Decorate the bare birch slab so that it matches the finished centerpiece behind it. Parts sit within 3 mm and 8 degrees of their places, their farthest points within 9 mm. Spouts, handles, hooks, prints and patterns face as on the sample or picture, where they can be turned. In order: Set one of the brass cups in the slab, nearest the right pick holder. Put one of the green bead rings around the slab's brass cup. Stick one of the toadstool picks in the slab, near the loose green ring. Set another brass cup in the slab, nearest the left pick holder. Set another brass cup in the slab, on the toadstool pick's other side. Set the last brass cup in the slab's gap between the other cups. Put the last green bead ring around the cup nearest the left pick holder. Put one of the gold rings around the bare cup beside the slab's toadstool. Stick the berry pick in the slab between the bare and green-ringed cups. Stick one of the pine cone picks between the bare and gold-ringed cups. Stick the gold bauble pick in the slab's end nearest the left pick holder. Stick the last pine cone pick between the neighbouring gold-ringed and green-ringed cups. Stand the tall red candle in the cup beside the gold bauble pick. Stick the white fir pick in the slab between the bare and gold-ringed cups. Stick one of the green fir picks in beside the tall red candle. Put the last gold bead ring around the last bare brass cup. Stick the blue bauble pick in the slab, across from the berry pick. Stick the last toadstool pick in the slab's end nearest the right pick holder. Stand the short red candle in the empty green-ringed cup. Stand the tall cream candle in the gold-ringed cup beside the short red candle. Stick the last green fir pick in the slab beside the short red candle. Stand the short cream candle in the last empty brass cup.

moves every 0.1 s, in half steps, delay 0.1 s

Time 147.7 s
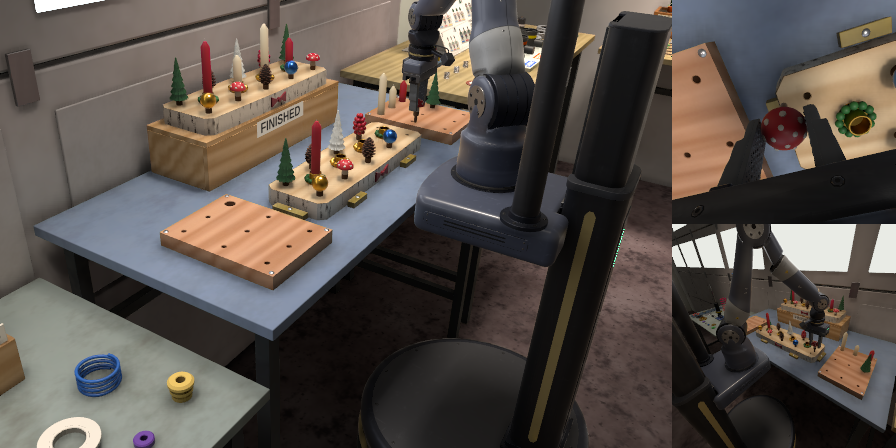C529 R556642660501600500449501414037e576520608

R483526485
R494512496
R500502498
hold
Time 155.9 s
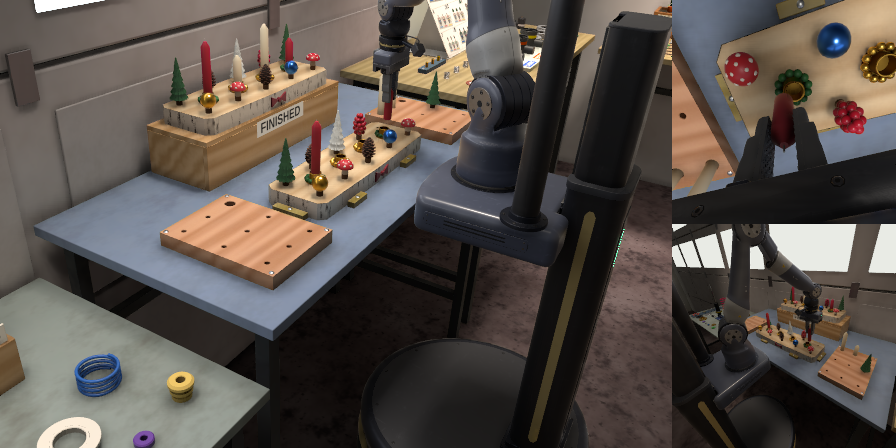C529 R539634655500600501449501414019e572518602

R496510492
hold
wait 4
R502500502
hold
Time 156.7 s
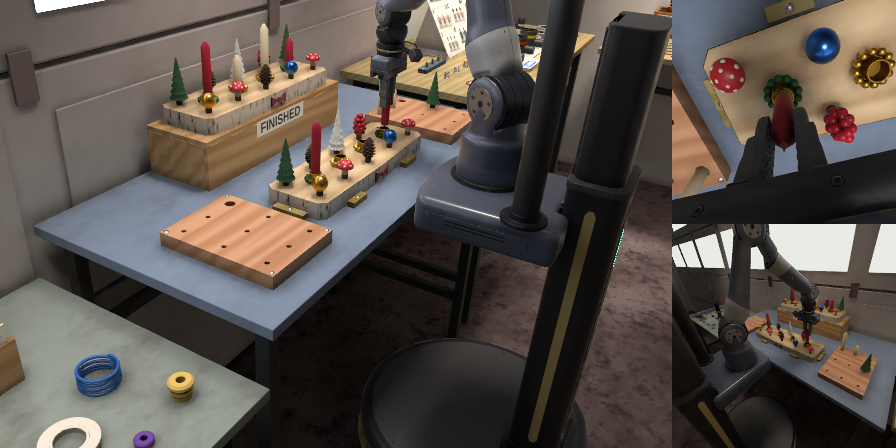C529 R538636653500600500449500414019e571519602

hold
R500500500
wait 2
R500508500
R500520498
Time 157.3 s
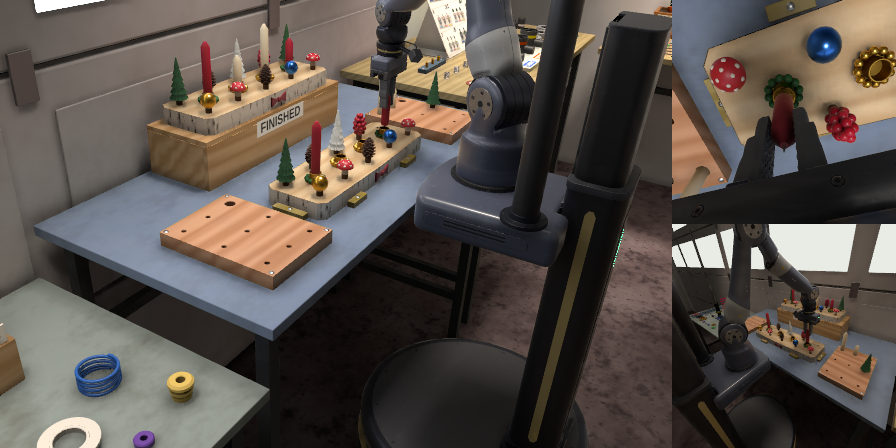C529 R538636653500600500449500414019e571519603

R502526498
R502524500
R502522500
R502524500
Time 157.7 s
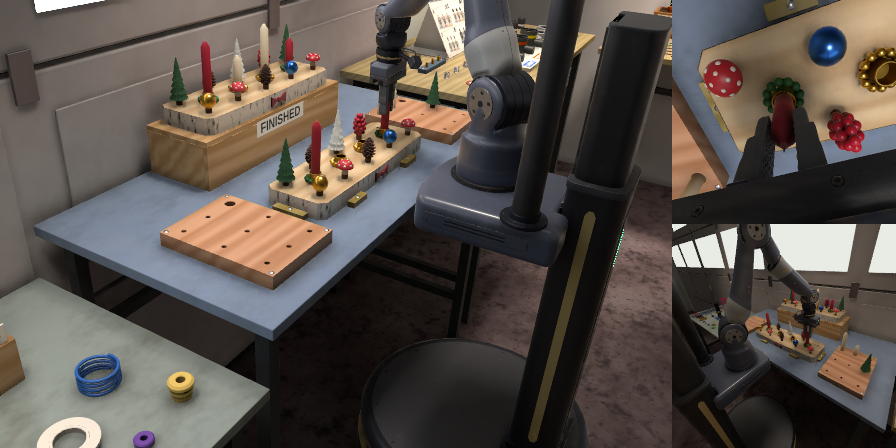C529 R538641653500600500449500414019e569520605

R502522498
R500520498
R500516498
R500516500
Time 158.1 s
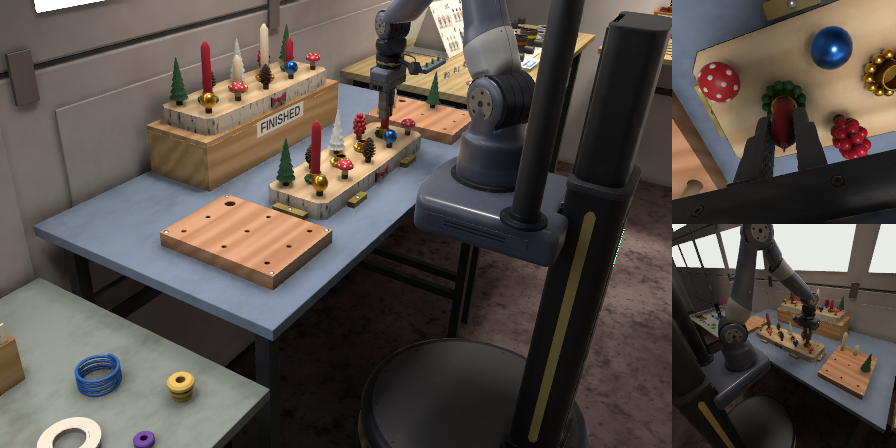C529 R538644653500600501449500414019e568521607

hold
R500518498
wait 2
R500510498
R500502498
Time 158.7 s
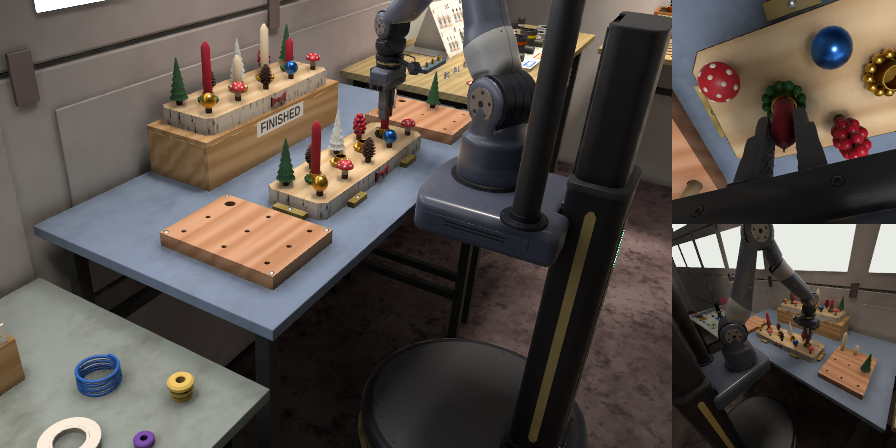C529 R538644654500600500449500414019e568521608

R500496498
R500492498
R502492500
hold
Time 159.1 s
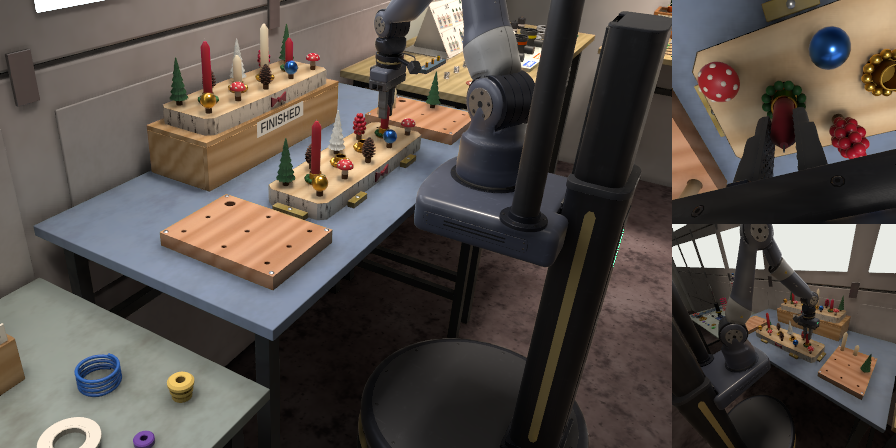C529 R538643653500600500449500414019e569521607

hold
hold
R500502500
R500506500500500500516
R500506500
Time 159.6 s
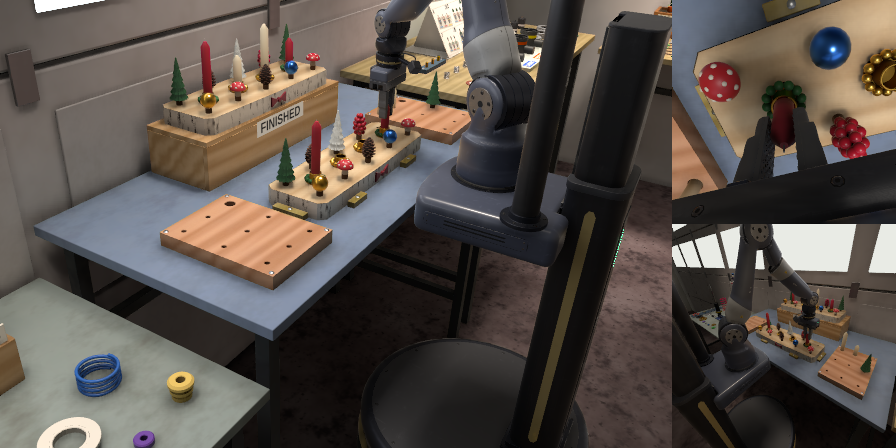C529 R538644653500600500449500414023e568521607

hold
hold
R502496500
R502476500
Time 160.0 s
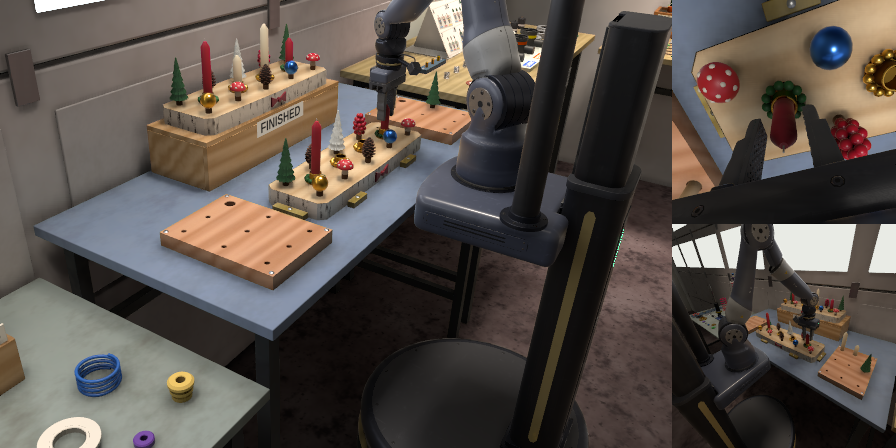C529 R538644653500600500449500414035e568521607

R500454502
R502440510
R503440526
R501456554
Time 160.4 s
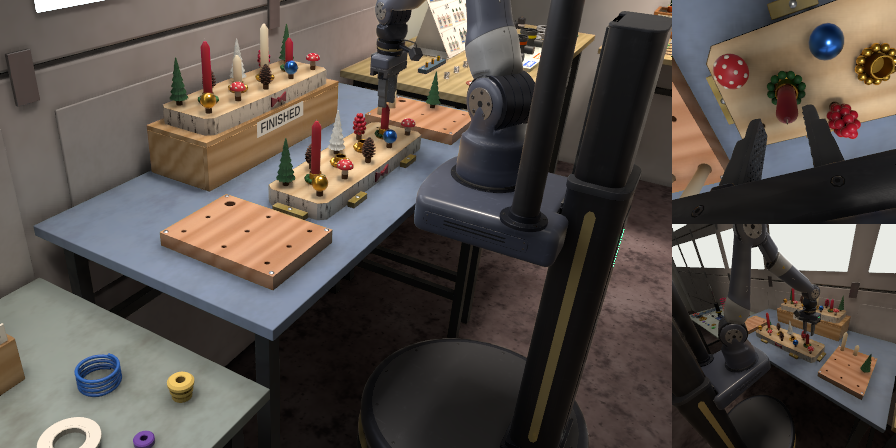C529 R538632656500600500449500414035e572518602

R502472580
R504482594
R505486600
R505490600
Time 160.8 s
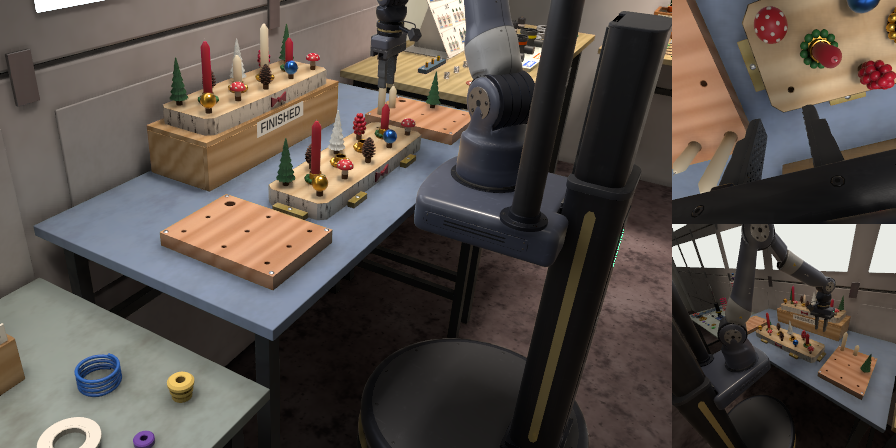C529 R539627675500600500449500414035e571523612

R503490600
R503492598
R504498592
R503516572
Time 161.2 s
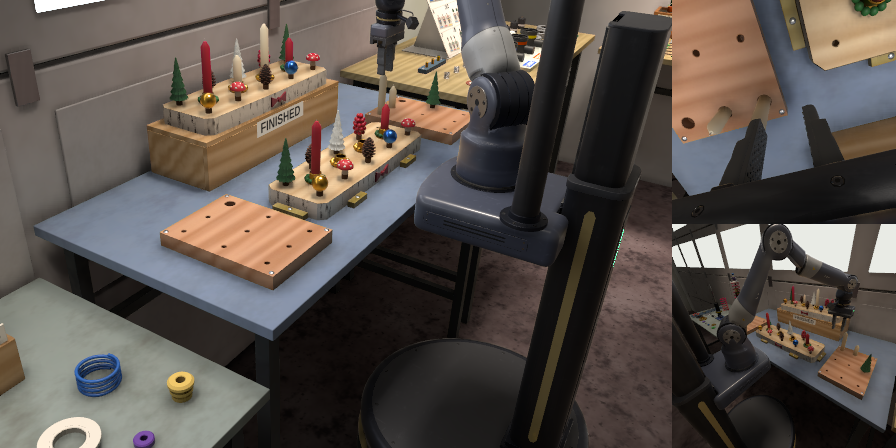C529 R539626694500600500449500414035e569529623

R502534548
R501554524
R502566508
R502558498
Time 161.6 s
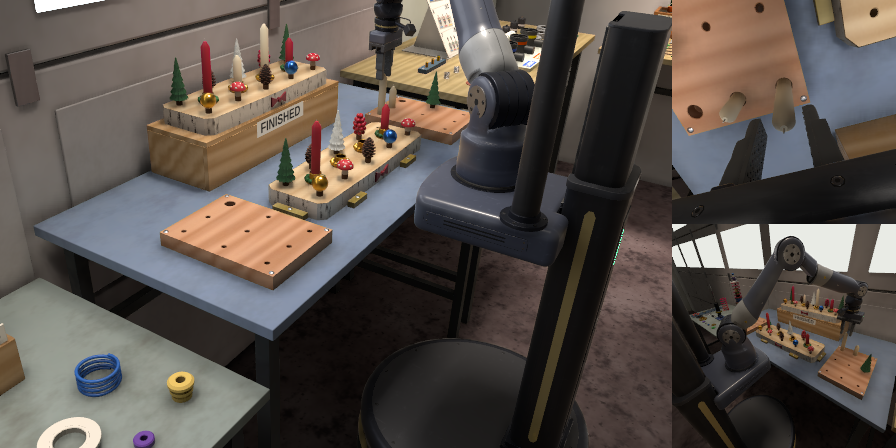C529 R539635704500600500449500414035e567538633

R502540498
R500520498
hold
hold
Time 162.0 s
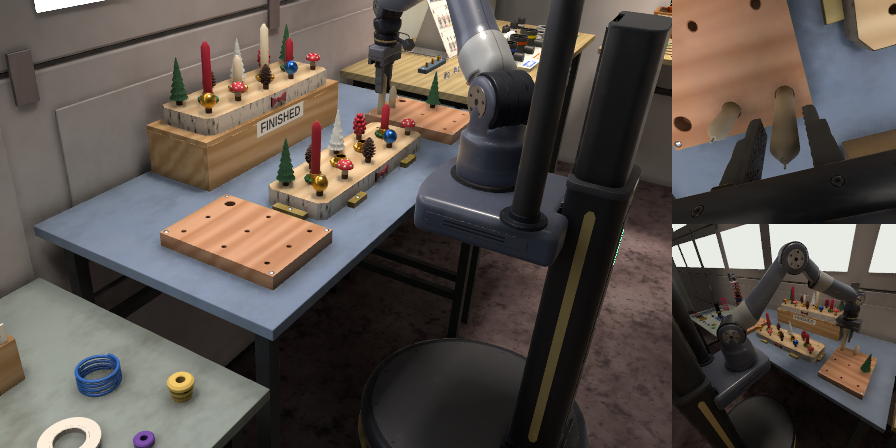C529 R539643704500600500449500414035e566541636

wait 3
R502496498
hold
hold
R500500498
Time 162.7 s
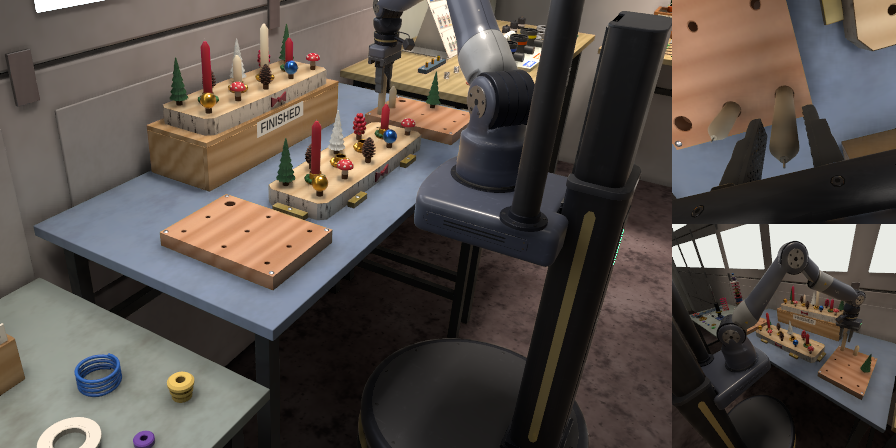C529 R539642704500600500449500414035e566541636

hold
R500500498500500500465
hold
hold
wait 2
